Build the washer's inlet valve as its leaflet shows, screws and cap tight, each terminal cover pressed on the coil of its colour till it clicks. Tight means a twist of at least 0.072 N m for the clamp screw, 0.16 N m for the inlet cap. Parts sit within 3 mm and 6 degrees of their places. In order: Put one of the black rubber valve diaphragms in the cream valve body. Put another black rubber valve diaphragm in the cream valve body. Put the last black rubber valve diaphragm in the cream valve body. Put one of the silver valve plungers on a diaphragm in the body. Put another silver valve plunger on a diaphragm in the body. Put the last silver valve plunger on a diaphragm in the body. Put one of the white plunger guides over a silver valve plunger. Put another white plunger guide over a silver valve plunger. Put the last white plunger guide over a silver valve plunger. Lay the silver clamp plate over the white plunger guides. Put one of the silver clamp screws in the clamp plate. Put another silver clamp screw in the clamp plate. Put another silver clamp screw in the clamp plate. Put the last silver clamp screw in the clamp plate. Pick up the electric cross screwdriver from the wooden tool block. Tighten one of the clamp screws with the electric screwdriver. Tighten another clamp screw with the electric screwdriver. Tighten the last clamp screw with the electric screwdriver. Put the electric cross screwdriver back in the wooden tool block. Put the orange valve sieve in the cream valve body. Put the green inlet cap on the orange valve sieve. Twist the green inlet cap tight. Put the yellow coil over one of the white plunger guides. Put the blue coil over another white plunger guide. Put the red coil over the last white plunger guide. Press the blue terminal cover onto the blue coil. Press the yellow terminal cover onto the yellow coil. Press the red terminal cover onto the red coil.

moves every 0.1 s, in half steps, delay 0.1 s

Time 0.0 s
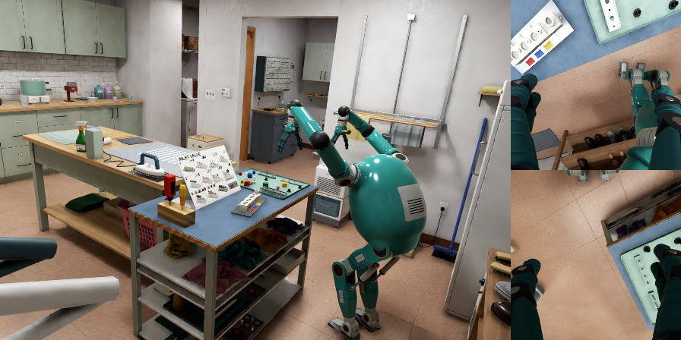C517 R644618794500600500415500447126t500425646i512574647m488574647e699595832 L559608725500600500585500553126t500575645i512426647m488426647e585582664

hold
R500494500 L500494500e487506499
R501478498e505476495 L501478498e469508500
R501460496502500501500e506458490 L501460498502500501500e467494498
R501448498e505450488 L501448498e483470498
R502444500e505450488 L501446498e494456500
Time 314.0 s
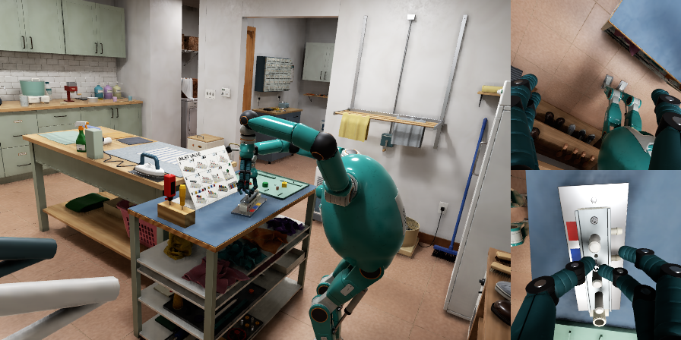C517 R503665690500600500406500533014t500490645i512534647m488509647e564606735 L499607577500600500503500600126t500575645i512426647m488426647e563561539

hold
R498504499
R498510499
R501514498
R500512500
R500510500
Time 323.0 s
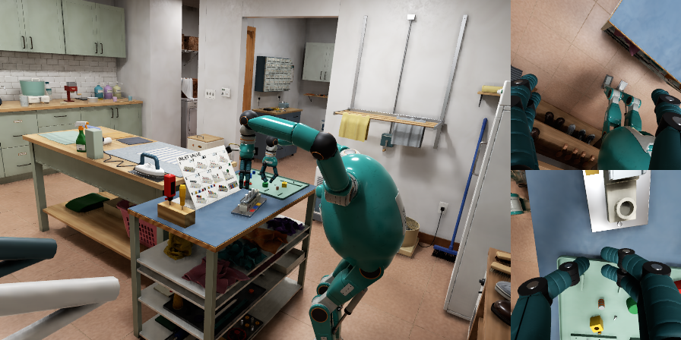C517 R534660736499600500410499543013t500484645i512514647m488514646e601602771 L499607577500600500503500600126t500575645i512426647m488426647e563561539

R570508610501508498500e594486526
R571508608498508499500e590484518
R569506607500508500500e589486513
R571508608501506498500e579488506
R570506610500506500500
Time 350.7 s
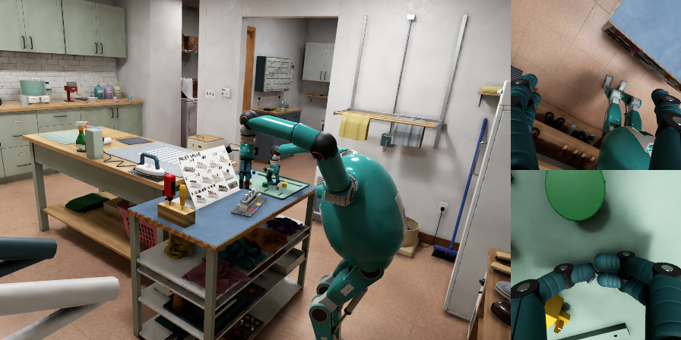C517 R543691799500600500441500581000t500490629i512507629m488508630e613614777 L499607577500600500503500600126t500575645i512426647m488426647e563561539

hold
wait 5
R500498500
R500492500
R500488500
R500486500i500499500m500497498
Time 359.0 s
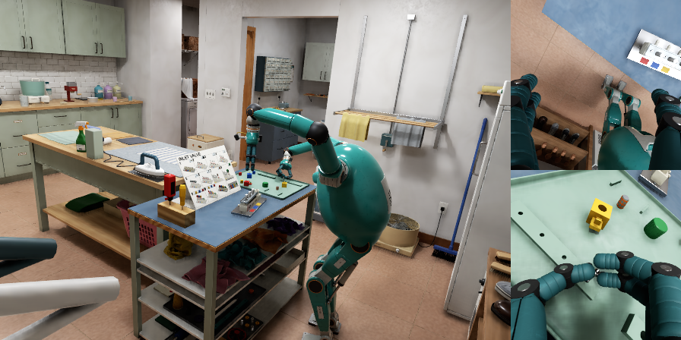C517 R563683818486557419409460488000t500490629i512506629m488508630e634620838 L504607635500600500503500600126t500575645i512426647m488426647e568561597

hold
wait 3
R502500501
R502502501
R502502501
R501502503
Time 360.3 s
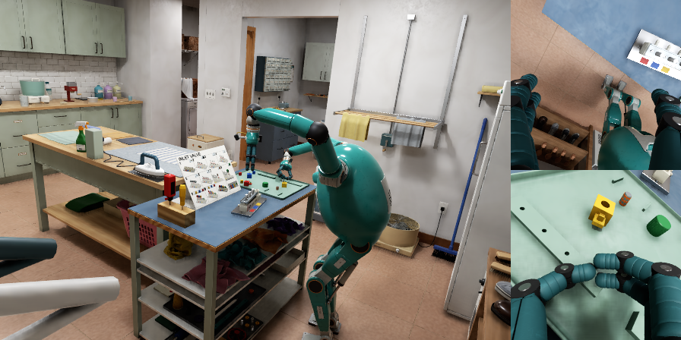C517 R564684819486557419409460487000t500491629i512506629m488506629e634621838 L504607635500600500503500600126t500575645i512426647m488426647e567561597

R501502503t500501500m500500501
hold
R502502501t500501500i500499500
R502502501m500499500e502512501
Rt500501500
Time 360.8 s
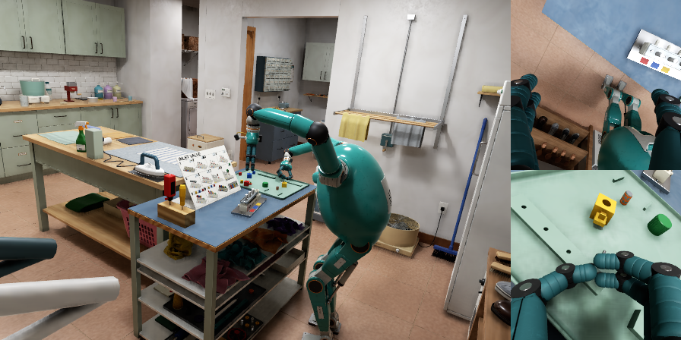C517 R564685819486557419409460488000t500492628i512506629m488506630e634621838 L504607635500600500503500600126t500575645i512426647m488426647e568561597

hold
Ri500499500
hold
R500498500
R500484500t500498500i500502500m500502500
R500470500504500498500t500494501i500507501m500506501
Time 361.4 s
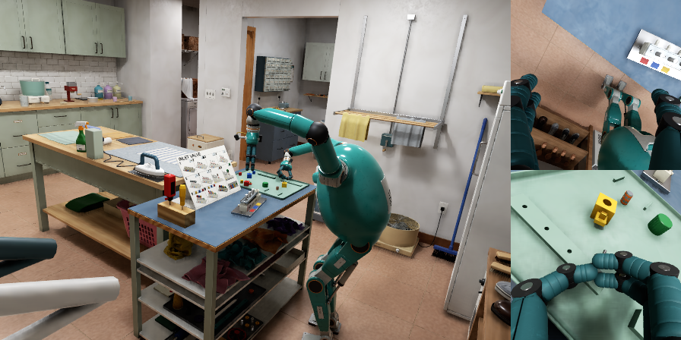C517 R564685819486557419409460488000t500493628i512505629m488505630e635622838 L504607635500600500503500600126t500575645i512426647m488426647e568561597

R499468494519510494500t500492501i500509501m500509501
R497476491532524488500i500508501
R496484488542532485500
R496494485548534480500
R494498484548534477500
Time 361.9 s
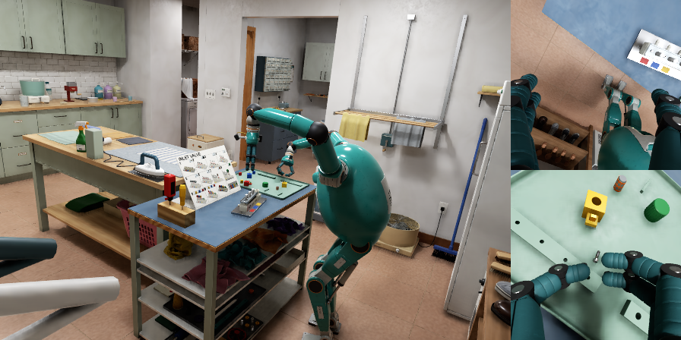C517 R564679818480577440404471495012t500485629i512514631m488514631e643610838 L504607635500600500503500600126t500575645i512426647m488426647e567561597

R491500484546534476500
R491500484545536473500
R490502483547536471500
R488504482544536467500
R489506485540534470500e417514496
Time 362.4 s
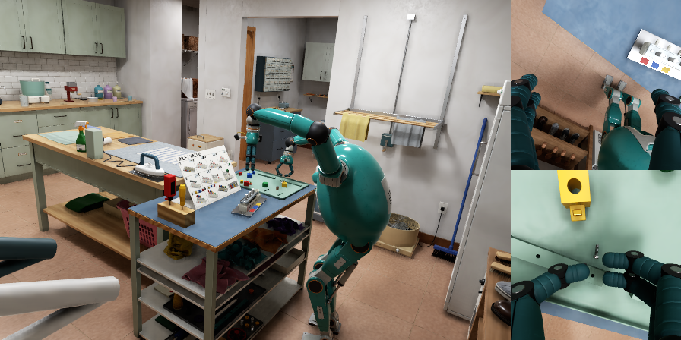C517 R562680814489598484402492518013t500485629i512515631m488514631e641604837 L504607635500600500503500600126t500575645i512426647m488426647e567561597

R491502492525522481500e445504496
R497500498510508492500
hold
hold
R503514502500502500500
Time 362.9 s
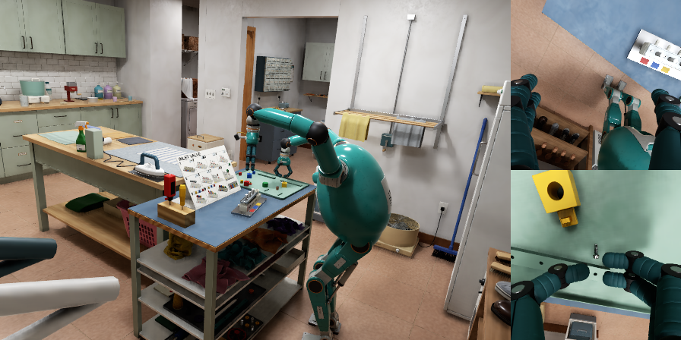C517 R561680813500600500405500530013t500485629i512515631m488514631e630606837 L504607635500600500503500600126t500575645i512426647m488426647e567561597

R502526504499504502500
R502534504
R502532504499502502500
R503530499500502500500
R500524500
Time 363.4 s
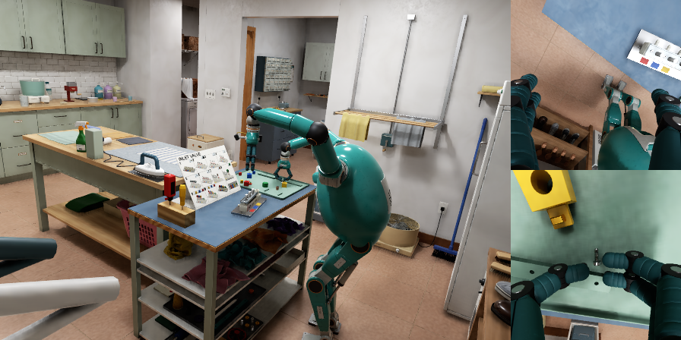C517 R561687814499600500406499533013t500485629i512515631m488514631e630608837 L504607635500600500503500600126t500575645i512426647m488426647e567561597

R500514500
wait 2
R500500500
hold
R500502500
hold
R500502500
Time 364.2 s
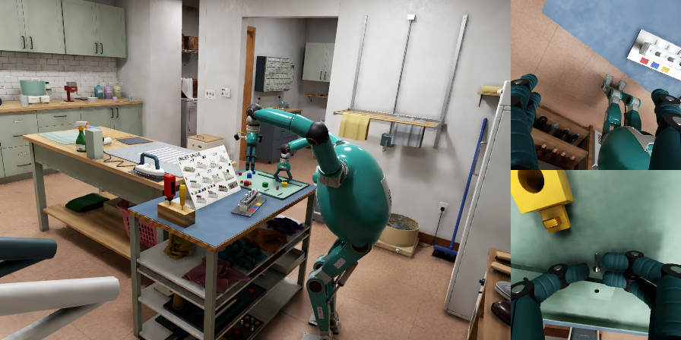C517 R561690814499600500406499533013t500485629i512515631m488514631e629610837 L504607635500600500503500600126t500575645i512426647m488426647e567561597

R500502500
R500502500
R500502500
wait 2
R500500500
R498498499
R494498501m500501500
R488498504
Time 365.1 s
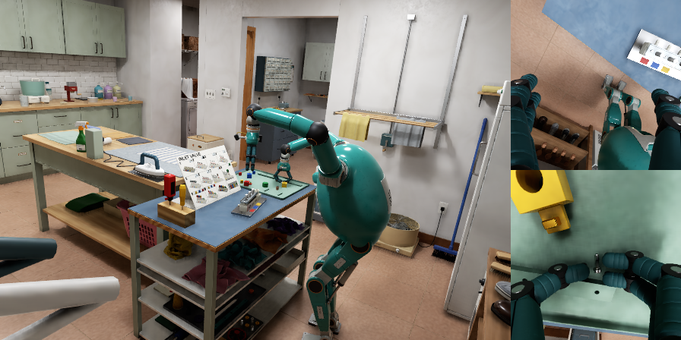C517 R561690814499600500406500533012t500485629i512515630m488514630e629610837 L504607635500600500503500600126t500575645i512426647m488426647e567561597

R488500506
R491500506500502500500
R493500507500504500500
R493500507500504500500
R492500504500504500500
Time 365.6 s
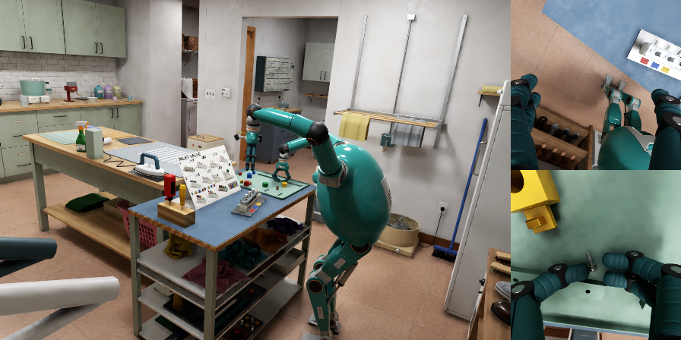C517 R558690815499600500406499534013t500485629i512515630m488515631e628610837 L504607635500600500503500600126t500575645i512426647m488426647e567561597

R492500504500504500500m500499500
R492500504500504500500
R492500504500504500500
R491500503500504500500
R491500503500504500500
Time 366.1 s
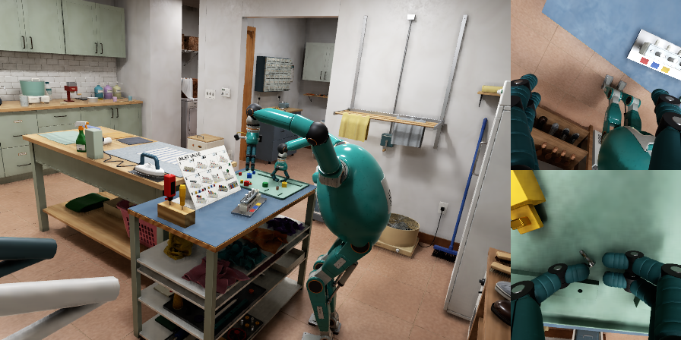C517 R556690816500600500407500538013t500485629i512515630m488514630e626611836 L504607635500600500503500600126t500575645i512426647m488426647e567561597

R492500502500504500500
R490500500500504500500
R490500500500504500500
R490500500500504500500
R491500499500504500500
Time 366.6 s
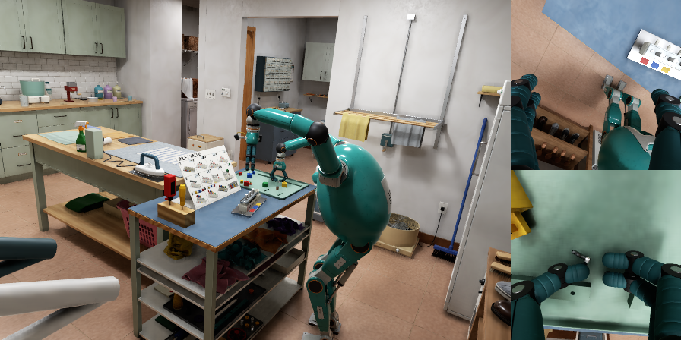C517 R554690817500600499409500541012t500485629i512515630m488514630e624612836 L504607635500600500503500600126t500575645i512426647m488426647e567561597

R492500497
R492500497500504500500
R491500499
R492500497500504500500
R492500497
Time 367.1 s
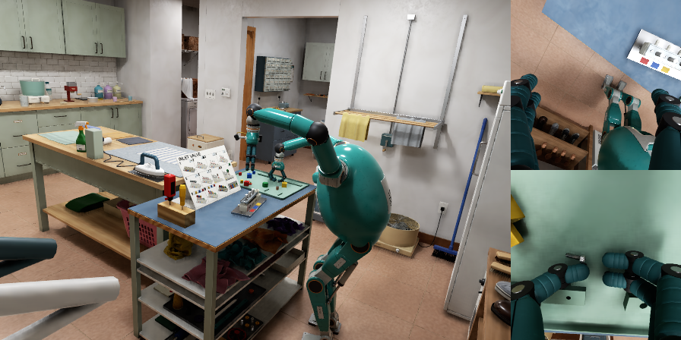C517 R551690816500600499410500544012t500485629i512515630m488514630e622613836 L504607635500600500503500600126t500575645i512426647m488426647e567561597

R495500497500502500500
hold
hold
hold
hold
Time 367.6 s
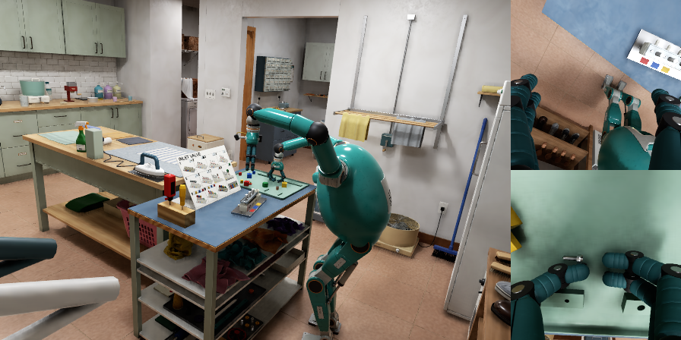C517 R550690816500600499411500546012t500485629i512515630m488514630e621613835 L504607635500600500503500600126t500575645i512426647m488426647e567561597

hold
hold
hold
R500488500
R500476500500504500500
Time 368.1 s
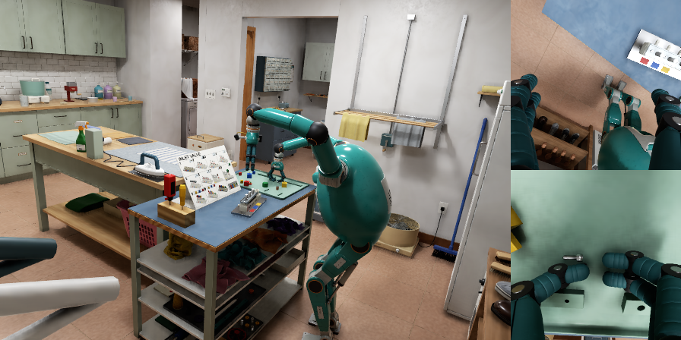C517 R550690816500600499411500546012t500485629i512515630m488514630e621613835 L504607635500600500503500600126t500575645i512426647m488426647e567561597

R499476497502526501500
R501486496500548500500
R502494494500556500500
R502496494500558500500e498492499
R501498491500560500500
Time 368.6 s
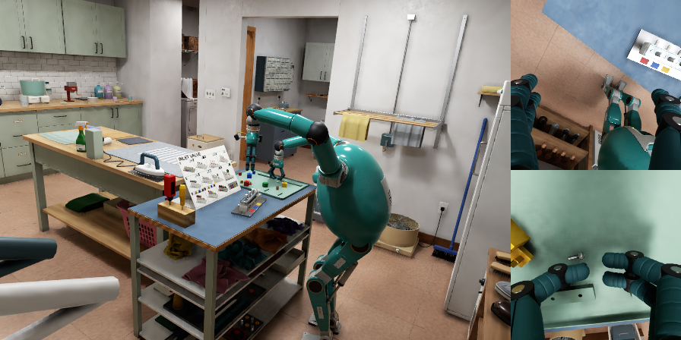C517 R550686815499600500428500569012t500485629i512515630m488514630e621611835 L504607635500600500503500600126t500575645i512426647m488426647e567561597

R501496491500560500500
R501498491500558500500
R501498491500558500500
R502500489500558500500
R502500489500554500500
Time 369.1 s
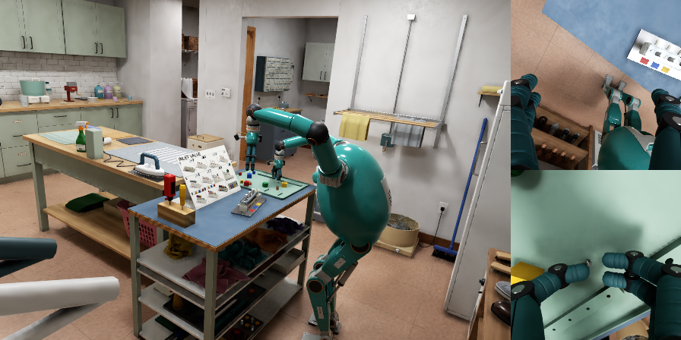C517 R551685812499600500475500597012t500485629i512515630m488514630e621611835 L504607635500600500503500600126t500575645i512426647m488426647e567561597

R500500493500534500500
hold
R500500500500502500500
hold
R500502500
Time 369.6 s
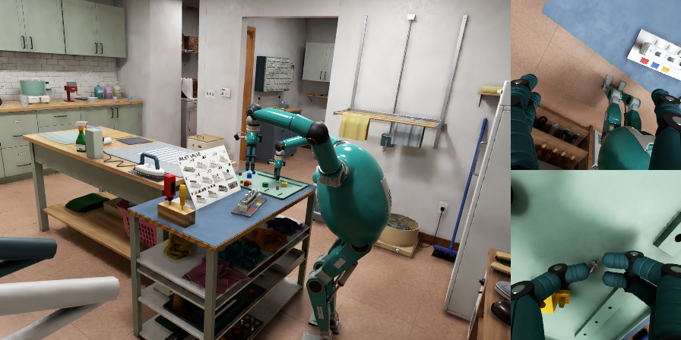C517 R551685811499600500501500600012t500485629i512515630m488514630e621611835 L504607635500600500503500600126t500575645i512426647m488426647e568561597

R500510500500498500500
R500520500500494500500
R500524500500492500500
R499522497498494499500e494502498
R498512499
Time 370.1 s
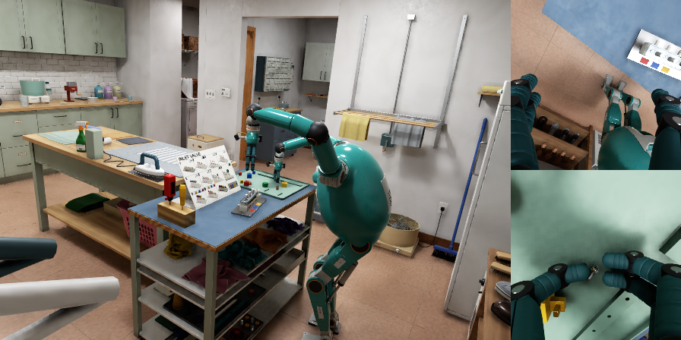C517 R551689811499600500497500600012t500485629i512515630m488514630e621613835 L504607635500600500503500600126t500575645i512426647m488426647e568561597

hold
hold
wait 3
R501502498
hold
R500504500
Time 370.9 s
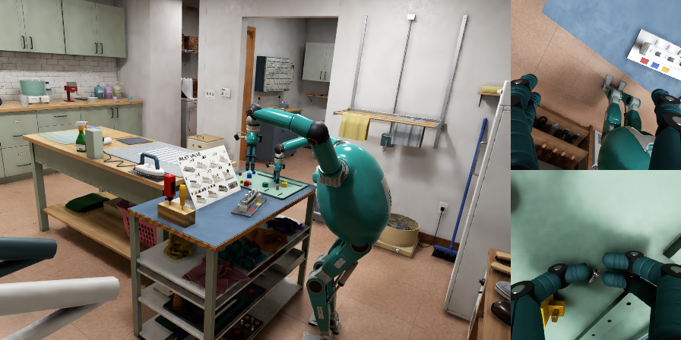C517 R551690811500600499496501600012t500485629i512515630m488514630e620612835 L504607635500600500503500600126t500575645i512426647m488426647e568561597

hold
R500504500
Rm500501500
hold
Rm500501501
hold
Rt500504501i500496501m500497501
R500502500m500496501
Rt500504500i500495500m500495500
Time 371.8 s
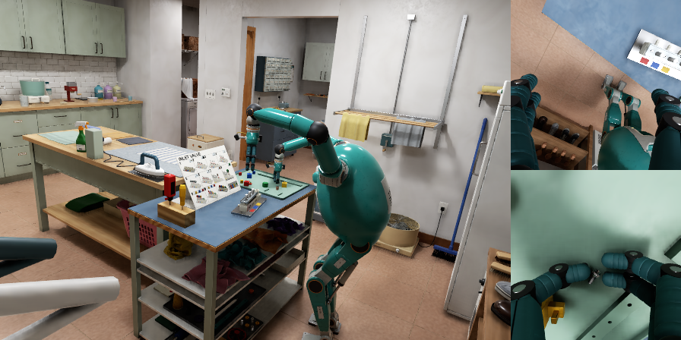C517 R551690811499600500496500600009t500487629i512513630m488513630e620613835 L504607635500600500503500600126t500575645i512426647m488426647e568561597

Rt500504500i500495500m500495500
R500502500t500504500i500495500m500495500
Rt500499500i500495500m500501500
Rt500499499i500500499m500499499
Rt500501498i500500499m500498499
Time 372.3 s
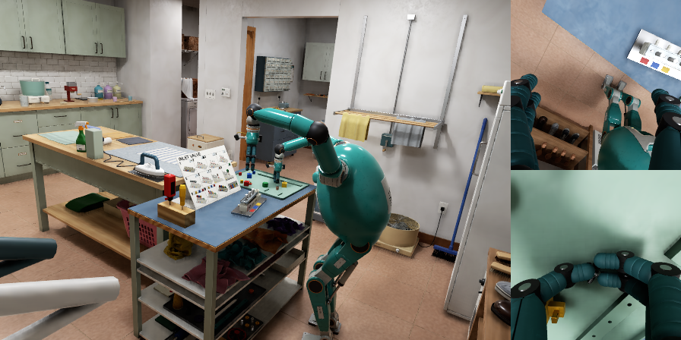C517 R551690811500600499496501600001t500490630i512506630m488509631e620613835 L504607635500600500503500600126t500575645i512426647m488426647e568561597

hold
hold
hold
R500502500
hold
hold
Rt500501500
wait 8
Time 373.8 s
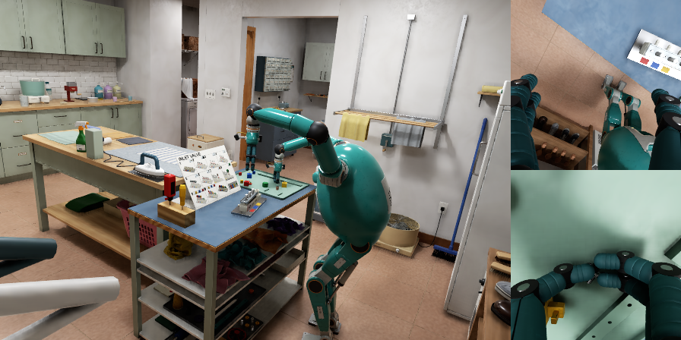C517 R551690811500600499496501600000t500490629i512506630m488509630e620613835 L504607635500600500503500600126t500575645i512426647m488426647e568561597

hold
R500498500
R500494500
R500488500m500497499
R500486500
R500482500502498501500t500502500
R500476500i500499500
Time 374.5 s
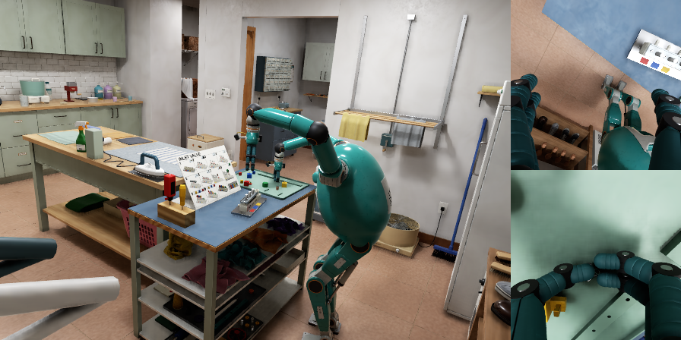C517 R551688811500600500496500600000t500490629i512506630m488508630e620612835 L504607635500600500503500600126t500575645i512426647m488426647e568561597

R500470500
R500472500
R500482500m500497498
hold
hold
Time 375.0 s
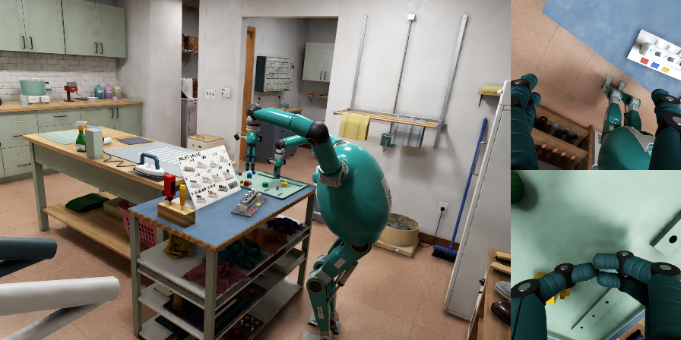C517 R551682811499600500495500600000t500490629i512506630m488508631e621609835 L504607635500600500503500600126t500575645i512426647m488426647e568561597

hold
R503488502504474512500
R508478503506448526500
R514476505504438532500
R517478507502438533500
R518482510500438532500
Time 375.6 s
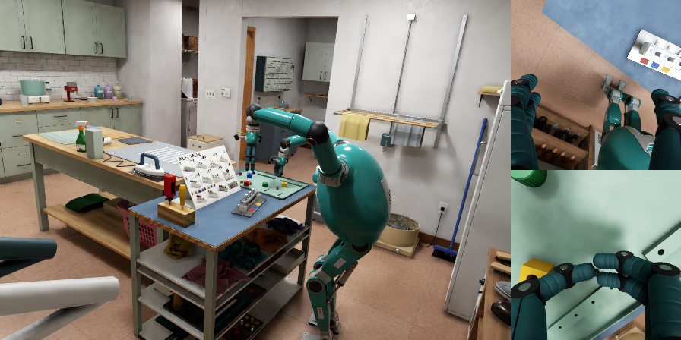C517 R552678811484599501466494594000t500491629i512506630m488508631e631606837 L504607635500600500503500600126t500575645i512426647m488426647e568561597

R516486511496438531500
R518490513491440530500
R518490513490444529500
R515492513489446526500
R514494515486446524500
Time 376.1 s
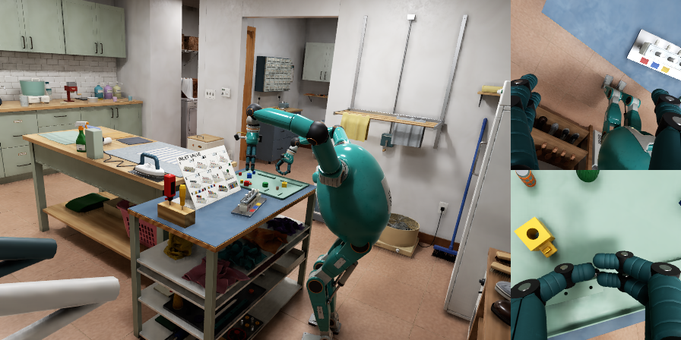C517 R557674813461590480425482563000t500491629i512506630m488508631e650600836 L504607635500600500503500600126t500575645i512426647m488426647e568561597

R514494515484446523500
R514494515481444524500
R514498512480442522500
R514504512476440520500
R514512512473438518500
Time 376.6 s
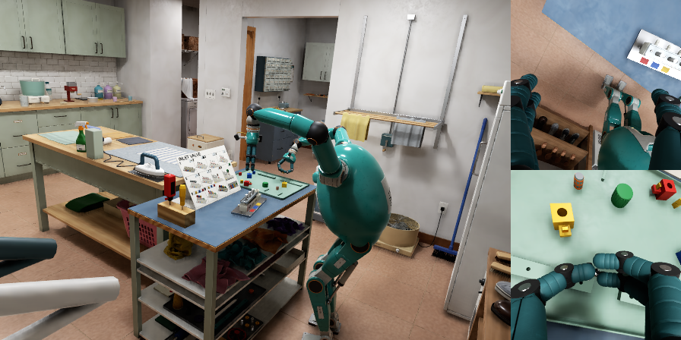C517 R561673817462576447408470524000t500491629i512506630m488508631e652602836 L504607635500600500503500600126t500575645i512426647m488426647e568561597

R509522508471438517500
R504532505475448512500
R502540501485470504500
R501536498
R501522498
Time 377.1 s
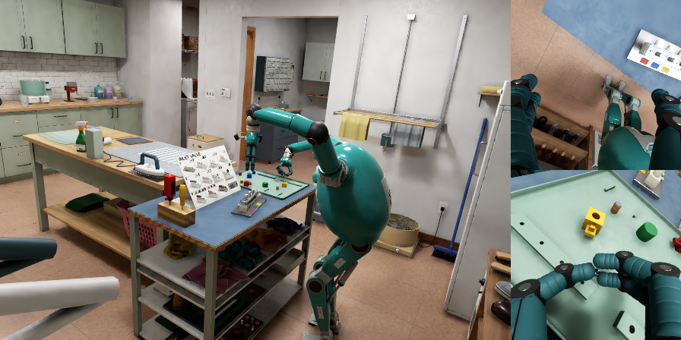C517 R563679818486557419409460488000t500491629i512506630m488508631e636620838 L504607635500600500503500600126t500575645i512426647m488426647e568561597

hold
hold
hold
R499502502
R499506502
R499508502
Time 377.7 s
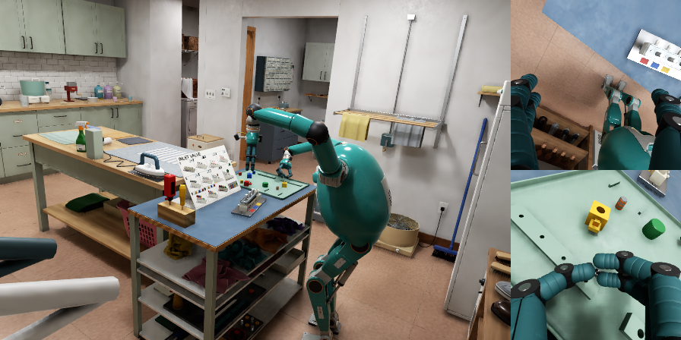C517 R563682818486557419409461488000t500491629i512506630m488508631e635621838 L504607635500600500503500600126t500575645i512426647m488426647e568561597

R499508502
R500506500
R500504500
R500504500
hold
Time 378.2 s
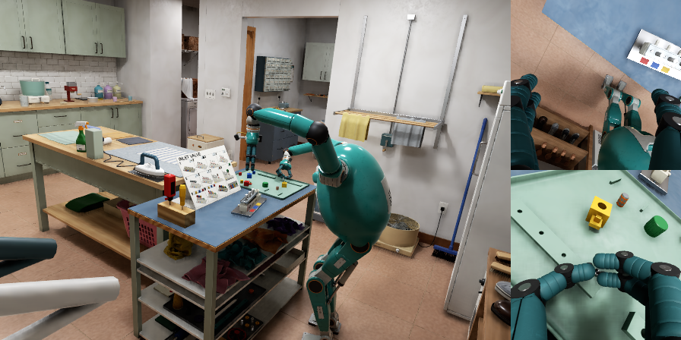C517 R563683818486557419409461488000t500491629i512506630m488508631e635622837 L504607635500600500503500600126t500575645i512426647m488426647e568561597

hold
hold
R500502500
hold
hold
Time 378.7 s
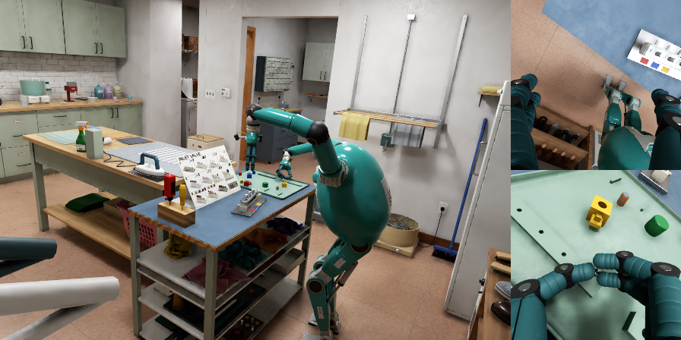C517 R563684818486557419409461488000t500491629i512506630m488508631e635623837 L504607635500600500503500600126t500575645i512426647m488426647e568561597

hold
hold
R503502499
hold
R503500502
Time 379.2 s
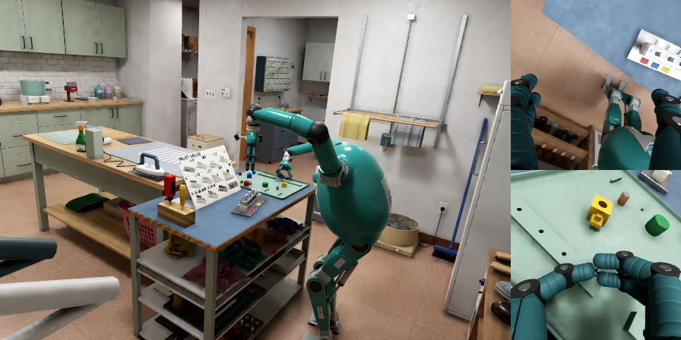C517 R563684818486557419409461488000t500491629i512506630m488508631e635623837 L504607635500600500503500600126t500575645i512426647m488426647e568561597

hold
R503500502
hold
R503502499
R503502499
